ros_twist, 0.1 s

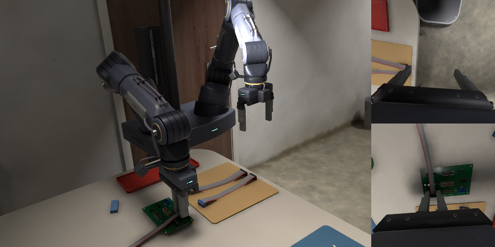R 595 -405 834, 0 1 -100, -100 6 0, 16. L 493 -24 932, 0 0 -100, 0 100 0, 110. Camera 1184 -763 1325, -78 52 -36, 58 81 -9

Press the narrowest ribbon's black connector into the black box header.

right_twist: {linear: {x: 0.006, y: 0.007, z: -0.019}, angular: {x: 0.00, y: 0.00, z: 0.00}}
right_gripper: {position: 0.000}
left_twist: {linear: {x: 0.000, y: 0.000, z: 0.000}, angular: {x: 0.00, y: 0.00, z: 0.00}}
left_gripper: {position: 0.110}
